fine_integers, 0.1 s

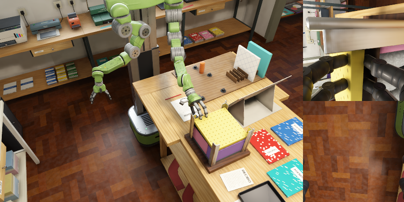R 128 -474 806, 2 -13 -99, 0 99 -13, 126, tips 18 -74 147, 18 74 147, -18 74 147, -18 -74 147. L 819 6 1049, 90 -1 -44, -44 1 -90, 16, tips 18 18 146, 18 -14 145, -18 -14 144, -18 18 147. Base. Camera 1530 -565 2070, -67 25 -70, 40 92 -6
12840,-47393,80550,-29,31107,-2099,12610,1842,-7389,14665,1842,7371,14671,-1842,7370,14671,-1842,-7372,14670,81896,573,104922,-15242,15439,-9634,1616,1824,1768,14608,1842,-1448,14456,-1842,-1425,14427,-1842,1769,14697,0,0,0

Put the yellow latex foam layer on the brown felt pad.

12816,-47393,80555,-27,31106,-2115,12610,1842,-7381,14669,1842,7362,14675,-1843,7362,14675,-1843,-7362,14675,81867,646,104761,-15306,15516,-9557,92,1824,1058,14302,1742,-968,14370,-1942,-1044,14338,-1942,851,14306,6,-10,-1
